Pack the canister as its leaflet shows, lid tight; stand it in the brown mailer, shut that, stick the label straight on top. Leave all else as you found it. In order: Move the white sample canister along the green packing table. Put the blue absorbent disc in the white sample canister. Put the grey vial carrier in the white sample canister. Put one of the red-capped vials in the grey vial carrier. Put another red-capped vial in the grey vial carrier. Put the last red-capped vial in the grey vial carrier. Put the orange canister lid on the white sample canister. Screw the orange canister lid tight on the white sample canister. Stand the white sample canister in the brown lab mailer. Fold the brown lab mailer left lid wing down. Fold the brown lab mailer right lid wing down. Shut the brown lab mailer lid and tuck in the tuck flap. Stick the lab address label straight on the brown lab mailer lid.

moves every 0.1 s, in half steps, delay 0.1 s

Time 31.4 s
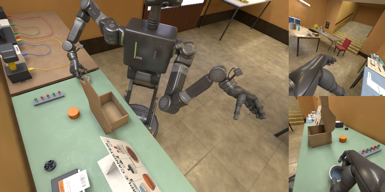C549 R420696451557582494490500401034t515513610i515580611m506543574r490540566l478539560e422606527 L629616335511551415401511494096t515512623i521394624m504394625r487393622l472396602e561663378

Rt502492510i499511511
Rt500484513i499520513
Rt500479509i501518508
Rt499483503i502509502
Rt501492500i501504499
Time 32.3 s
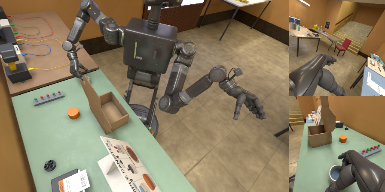C549 R420696451557582494490500401070t515488623i515604624m506543574r490540566l478539560e422606527 L629616335511551415401511494096t515512623i521394624m504394625r487393622l472396602e561663378

R503494483t500505501i500494501
R506484455500502500500t500511501i500488501
R505474422500504500500t500516501i500489501e461488470
R504468401499506498500t500514500i500488500
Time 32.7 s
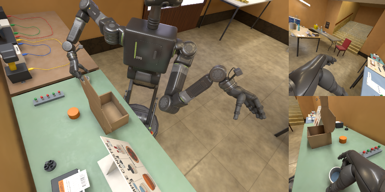C549 R420694448557582494489500401063t515493624i515598625m506543574r490540566l478539560e420606526 L629616336511551415401511494096t515512623i521394624m504394625r487393622l472396602e561663378

R502468391499508498500t500512500i500487500e451506457
R498470388499510498500t500513500i500488500
R495472385496512497500t500514500i500488500
R493476386496512497500t500512500i500488500
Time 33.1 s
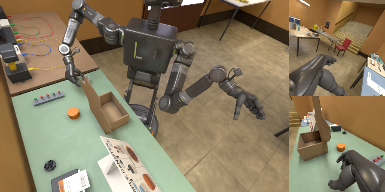C549 R420689428558581491484500401039t515509624i515583625m506543574r490540566l478539560e410606516 L629616335511551415401511494096t515512623i521394624m504394625r487393622l472396602e561663378

R490480385498514496500t500510500i500488500
R490482385498514496500t500507500i500495500
R488486386498516496500t500502500i500496500
R484490386496516497500t500502500
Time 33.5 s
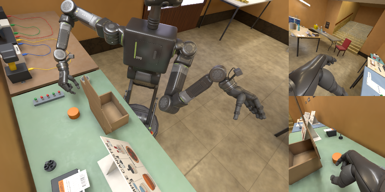C549 R418685405559579484476499403019t515523624i515570625m506543574r490540566l478539560e399606501 L629616335511551415401511494096t515512623i521394624m504394625r487393622l472396602e561663378

R484492386496518495500t500502499i500495499
R482494387496518495500t500501500i500499500
R482498387496520495500t500503499i500496499
R482500387496522495500t501507499i501493499m500500498r500500498l501501498
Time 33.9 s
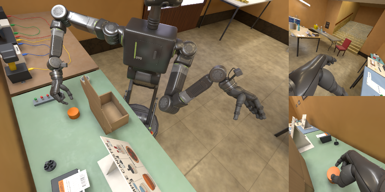C549 R415683382559577476465498406015t515525624i515567625m506543574r490540566l478539560e391609484 L629616335511551415401511494096t515512623i521394624m504394625r487393622l472396602e561663378

R483504389497522495500t500501500i500499500m500500501r499500500l501500500
R481506390497524495500t500503500i500497500m500500499r500500499l500500499
R481508390497526493500t499496501i499505501m500500501r500500501l500500501
R481508390495526494500
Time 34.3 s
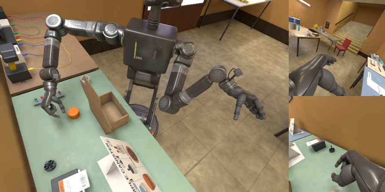C549 R411684359558574466452498412010t515528624i516564625m506543574r490540565l479539559e388617467 L629616335511551415401511494096t515512623i521394624m504394625r487393622l472396602e561663378

R481512390495526494500
R483514389495528494500
R487516389497530493500
R490516390497532493500
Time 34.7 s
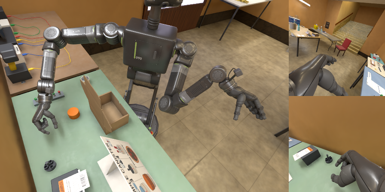C549 R408686336555569454438498422015t515526624i515567625m506543574r490540566l479539560e390628451 L629616335511551415401511494096t515512623i521394624m504394625r487393622l472396602e561663378

R492514398495532494500
R496512411496528495500
R497508437498520496500
R499502470499512498500
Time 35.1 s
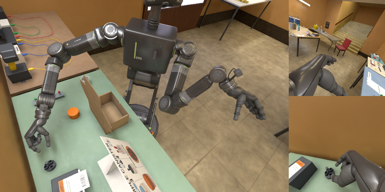C549 R407690315549565442423500436015t515525624i515568625m506543574r490540566l479539560e398642436 L629616335511551415401511494096t515512623i521394624m504394625r487393622l472396602e561663378

R499498494
hold
hold
hold
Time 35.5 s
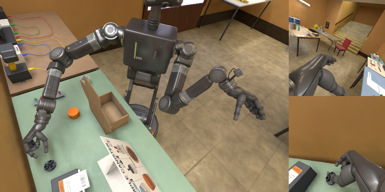C549 R407690311546564439420500440015t515525624i515568625m506543574r490540566l479539560e400644432 L629616335511551415401511494096t515512623i521394624m504394625r487393622l472396602e561663378

hold
R501496502
R502496504
hold
R502496504
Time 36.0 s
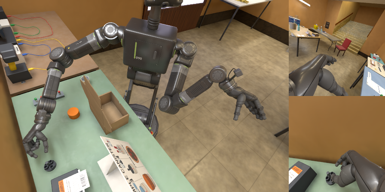C549 R407690311546564439420500440015t515525624i515568625m506543574r490540566l479539560e400644432 L629616335511551415401511494096t515512623i521394624m504394625r487393622l472396602e561663378

hold
hold
R514512491
R526526479
R533534471
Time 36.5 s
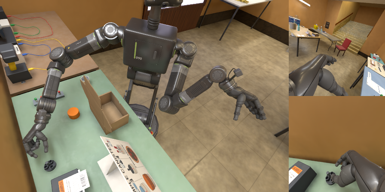C549 R407691311546564439420500440015t515525624i515568625m506543574r490540566l479539560e400645432 L629616335511551415401511494096t515512623i521394624m504394625r487393622l472396602e561663378

R528528469
R521522475
R516516482
hold
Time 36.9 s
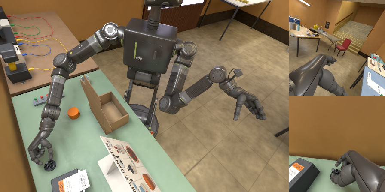C549 R412697305546564439420500440015t515525624i515568625m506543574r490540566l479539560e406650426 L629616335511551415401511494096t515512623i521394624m504394625r487393622l472396602e561663378

hold
R501496502
hold
R503498501
Rt500505500i500495500
hold
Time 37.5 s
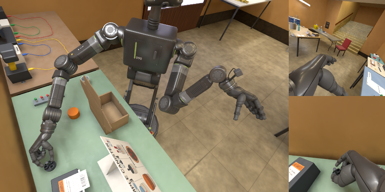C549 R413699304546564439420500440015t515525624i515568625m506543574r490540566l479539560e407651424 L629616335511551415401511494096t515512623i521394624m504394625r487393622l472396602e561663378

Rt500505500i500495500
Rt500504500i500494500
Rt500504500i500495500
Rt500504500i501494500
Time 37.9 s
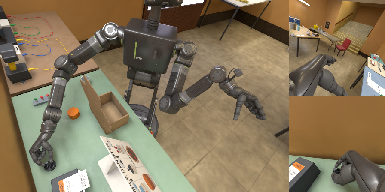C549 R413699304546564439420500440007t515531624i515562626m506543574r490540566l479539560e407651424 L629616335511551415401511494096t515512623i521394624m504394625r487393622l472396602e561663378

Rt500504500i501494500
Rt500504500
Rt501504499i501495498
Rt501509497i501491496m500500498r500500497l500500498
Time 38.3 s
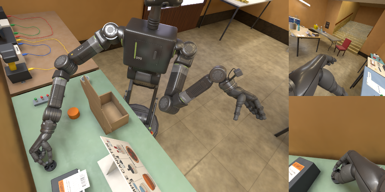C549 R413699304546564439420500440002t515533625i516557627m506543574r490540566l479539560e407651424 L629616335511551415401511494096t515512623i521394624m504394625r487393622l472396602e561663378

Rt501513495i502487494m500500497
Ri502488495m500500497l501500497
R502482504500498500500t501514496i502487496m500500497r500500497l501501497
R499458507500496500500m500500497
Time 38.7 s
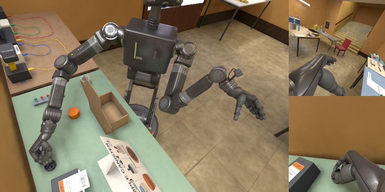C549 R413699304546564439420500440000t515534624i516556625m506543571r490540563l479539557e408651424 L629616335511551415401511494096t515512623i521394624m504394625r487393622l472396602e561663378

R494438525498486501500m500500497r500500497l500500498
R492438557501474502500i502487495m500500497r500500497l500500498e442422545
R487450577501468502500e438410556
R487466577500472500500m500500497r500501497l500501498
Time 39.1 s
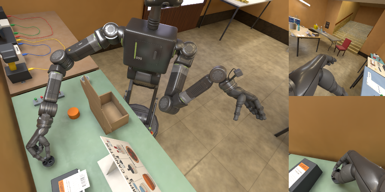C549 R413690308551565443426500433000t515535624i516556626m506544568r490540560l479540554e401643429 L629616335511551415401511494096t515512623i521394624m504394625r487393622l472396602e561663378

R489480567499476498500
R491482560500478500500m500500497l500501498e479472545
R490482564500476500500m500501498r499501499e485502558
R495484573502472499500e489518567
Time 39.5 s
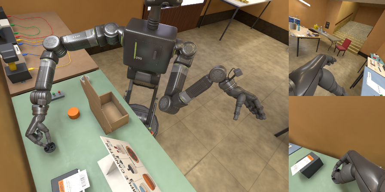C549 R410685322560565453438500421000t515535624i516556626m506544565r491541557l479541552e393630439 L629616335511551415401512494096t515512623i521394624m504394625r487393622l472396602e561663378

R490482582500468500500
R490480591500464500500m500501499r500501499l500501499
R489482598500462500500
R489484603500460500500
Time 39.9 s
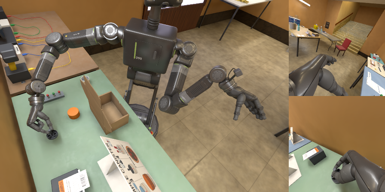C549 R407682338568565466455500410001t515535624i516556626m506545564r490542557l478541551e391632452 L629616335511551415401511494096t515512623i521394624m504394625r487393622l472396602e561663378

R490488600497460499500
R490492600499460498500
R490496602500460500500
R490498602500460500500
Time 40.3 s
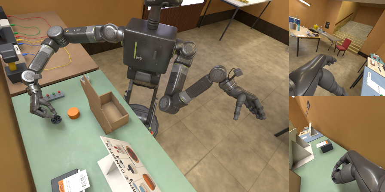C549 R405680359575564485481500402001t515535624i516556626m506545563r490543556l478542551e389628463 L629616335511551415401511494096t515512623i521394624m504394625r487393622l472396602e561663378

R495502597500462500500
R496506586502466499500
R498506565502474499500
R499504536502486499500
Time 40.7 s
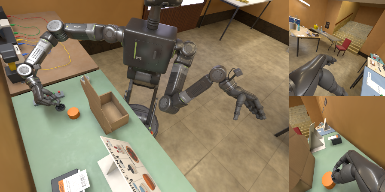C549 R403680379576565504506499400001t515535624i516556626m506545563r490543556l478542551e389623468 L629616335511551415401511494096t515512623i521394624m504394625r487393622l472396602e561663378

hold
hold
hold
hold
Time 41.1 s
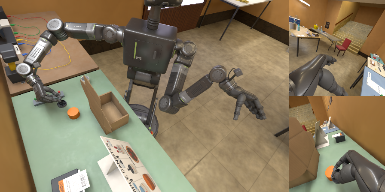C549 R403681384576564509512500401001t515535624i516556626m506545563r490543556l478542551e389622469 L629616335511551415401511494096t515512623i521394624m504394625r487393622l472396602e561663378

R503498501
B498499498
B489497491
B475492481
B461488470
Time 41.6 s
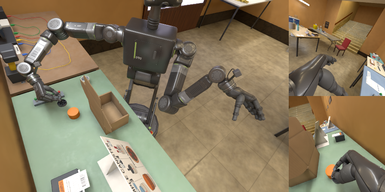C549 R402681387576564508510501401001t515535624i516556626m506545563r490543556l478542551e389622472 L627617334509552415401511496096t515512623i521394624m504394625r487393622l472396602e560663379

B450485461
B443484456
B442483455
B444484457
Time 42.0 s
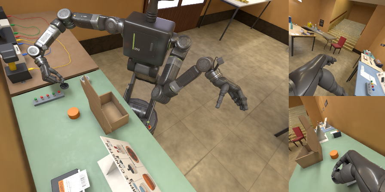C549 R393681426577564499499500400001t515535624i516556626m506545563r490543556l478542551e390621506 L611615348500551414401512507096t515512623i521394624m504394625r487393622l472396602e550663396

B451486462
B463490470
B476493480
hold
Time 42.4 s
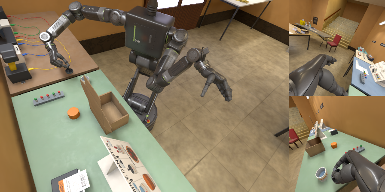C549 R390680459576564491488499401001t515535624i516556626m506545563r490543556l478542551e395622542 L599615360491551414402511517096t515512623i521394624m504394625r487393622l472396602e542663415

hold
hold
hold
hold
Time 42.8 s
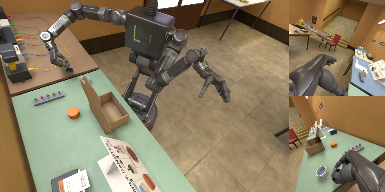C549 R390681459576564491488500401001t515535624i516556626m506545563r490543556l478542551e396622546 L597617358491552415402511518096t515512623i521394624m504394625r487393622l472396602e541663417

Rt503513495r500501500
hold
hold
hold
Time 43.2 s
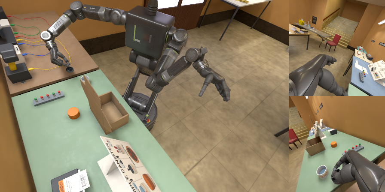C549 R390681460576564491488500401001t516535624i516556626m506545563r490543556l478542551e396622546 L598616360490551415402511518096t515512623i521394624m504394625r487393622l472396602e541663417

hold
hold
R533502491498500501500
R566506480
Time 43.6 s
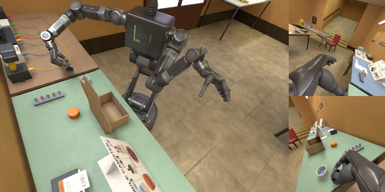C549 R390681460576564491488500401001t516535624i516556626m506545563r490543556l478542551e396622546 L598616359490551415402511518096t515512623i521394624m504394625r487393622l472396602e541663417

R595508471496500502500
R603508465
R599510467496500500500
R584512472496500500500t500513496
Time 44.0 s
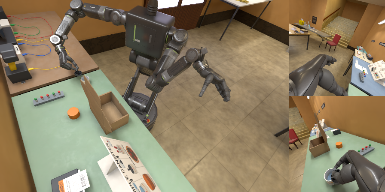C549 R408683454576565489488498401001t516535624i516556626m506545563r490543556l478542551e396619548 L598616359490551415402511518096t515512623i521394624m504394625r487393622l472396602e541663417

R554516483
R527522492
R508528498
R502534499
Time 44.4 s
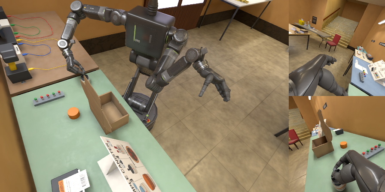C549 R418687451576564488488496401001t515534624i516556626m506545563r490543556l478542551e396621547 L598616359490551415402511518096t515512623i521394624m504394625r487393622l472396602e541663417

R502542499
R502544499
R502530499
hold
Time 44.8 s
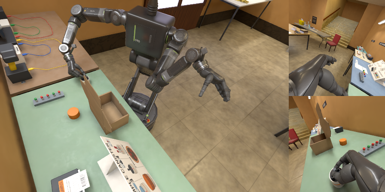C549 R418695451576564488488496401001t515534624i516556626m506545563r490543556l478542551e397627546 L598616359490551415402511518096t515512623i521394624m504394625r487393622l472396602e541663417

hold
hold
Rt502511497i502490497
Rt501504499i501496499
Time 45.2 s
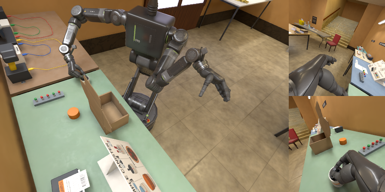C549 R418696451576564488488496401001t515534624i516556626m506545563r490543556l478542551e397629546 L598616359490551415402511518096t515512623i521394624m504394625r487393622l472396602e541663417

Rt500499500i500501500
hold
Rt500498500i500502500
Rt500498500i500502500
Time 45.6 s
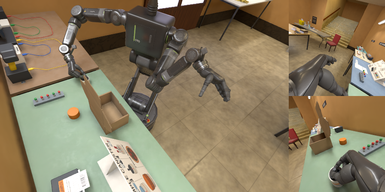C549 R418696451576564488488496401004t515533624i516558626m506545563r490543556l478542551e397629546 L598616359490551415402511518096t515512623i521394624m504394625r487393622l472396602e541663417

Rt500495500i499506500m500500501r500499501l500499501
Rt500494500i499508499m500498504r500498503l500498503
Rt500496500m500497506r500499503l500499503
Rm500499504r500498506l501498505
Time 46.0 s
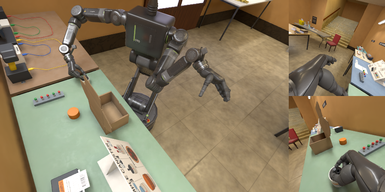C549 R418696451576564488488496401012t515528624i515564625m507544565r490542558l478541552e397629546 L598616359490551415402511518096t515512623i521394624m504394625r487393622l472396602e541663417

R500496500m500500503r500500504l501499504
R486484502m500500502r500499503
R466470503500500504500m500500502r500500502l500500502
R451460490501500515500m500500502r500500502l500500502
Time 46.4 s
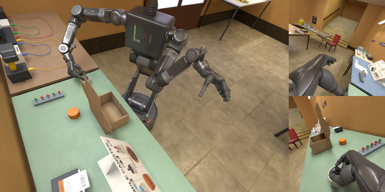C549 R416694451575565488488496401013t515527624i515567625m507543569r490541563l479539557e397628546 L598616359490551415402511518096t515512623i521394624m504394625r487393622l472396602e541663417

R447458472504498527500m500500502r500500502
R447464454505496535500m500500502r500500502
R451474443506496537500m500500502l501500501
R456482435504496538500m500500502
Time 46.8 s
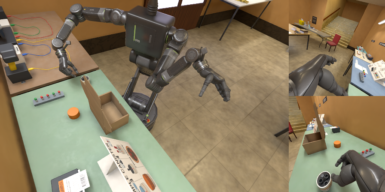C549 R404688445563578491490496401013t515527624i515567625m507543572r490541565l478539559e396626544 L598616359490551415402511518096t515512623i521394624m504394625r487393622l472396602e541663417

R457486432505498539500m500500502
R458490429505498539500
R460492428505498539500e493522435
R461494426505496539500e495516427
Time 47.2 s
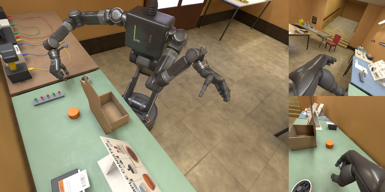C549 R395686432541591495493498400013t515527624i515567625m507543574r490541566l479539559e394631534 L598616359490551415402511518096t515512623i521394624m504394625r487393622l472396602e541663417

R463496427504498538500
R466500432504498536500
R471504438505498533500
R481502460502498523500
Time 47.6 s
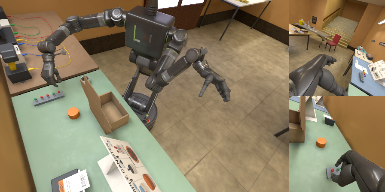C549 R386686418517599499496500400013t515527624i515567625m507543574r490541566l479539559e394635520 L598616359491551415402511518096t515512623i521394624m504394625r487393622l472396602e541663417

hold
hold
hold
hold
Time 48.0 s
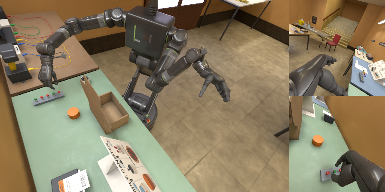C549 R384687414510599500496500400013t515527624i515567625m507543574r490541566l479539559e394636514 L597616359490551415402511518096t515512623i521394624m504394625r487393622l472396602e541663417

R505520502
R510542502t500504500i500498500
R510554502t500501500i500499500
R507550501t500503500i500498500
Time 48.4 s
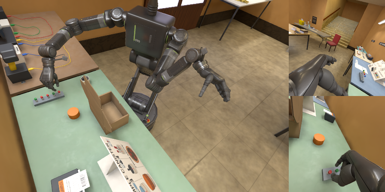C549 R385692414510599500496500400011t515528624i515566625m507543574r490541566l479539559e395637515 L598616359490551415402511518096t515512623i521394624m504394625r487393622l472396602e541663417

R507542501t500498500i500501500
R507530501
R505514502t500498500i500501500
R503502501
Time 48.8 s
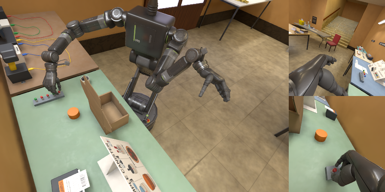C549 R386700415510599500496500400012t515527624i515566625m507543574r490541566l479539559e396641514 L597616359490551415402511518096t515512623i521394624m504394625r487393622l472396602e541663417

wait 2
Rt500505500i500497500
hold
Rt500505500i500497500
Rt500504500i500496500
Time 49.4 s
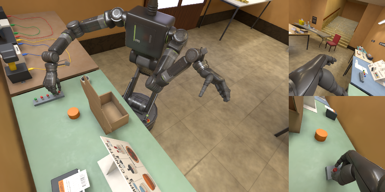C549 R386701414510599499496500400008t515531624i516564625m507543574r490541566l479539559e396641514 L597616359490551415402511518096t515512623i521394624m504394625r487393622l472396602e541663417

Rt500504500
Rt500504500i500496500
Rt500504500i500496500
Rt500501500i500499500
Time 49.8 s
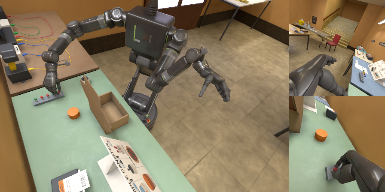C549 R386701414510599499496500400002t515535625i516561625m507543574r490541566l479539559e396641514 L597616359490551415402511518096t515512623i521394624m504394625r487393622l472396602e541663417

R503498501t500504498i500496498
Rt501509497i502491497m500500497r500500497l500500498
Rt501513496i502488496
Rt501512496m500500497l501500497
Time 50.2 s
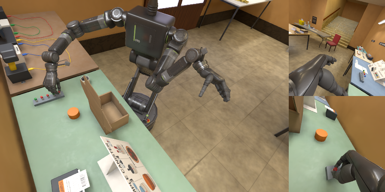C549 R386701414510599499496500400000t515536624i516559625m507543572r490541564l479539558e396641514 L597616359490551415402511518096t515512623i521394624m504394625r487393622l472396602e541663417

R503486501t501512496m500500497r500500497
R503464501m500500497l501500498
R510444513500494500500m500500497r500500497l500500498
R526438532500484500500m500500497r500500497l500500498
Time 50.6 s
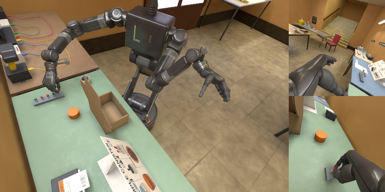C549 R386697415510599499496500400000t515537624i516559625m507543569r490541561l479539555e396640514 L597616359490551415402512518096t515512623i521394624m504394625r487393622l472396602e541663417

R545442554500476500500
R562452570500472500500m500500497r499501497l500501498
R572464579500470500500
R578474581502470499500
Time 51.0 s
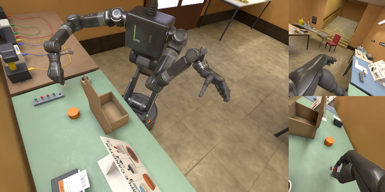C549 R395686426510600501512500401000t515537624i516559625m507543566r490541558l479540553e394634524 L597616359490551415402512518096t515512623i521394624m504394625r487393622l472396602e541663417

R580480580502470499500t502511496m500501498r500501498l500501498
R580484580501470497500
R574486573499474498500
R566490564502478499500
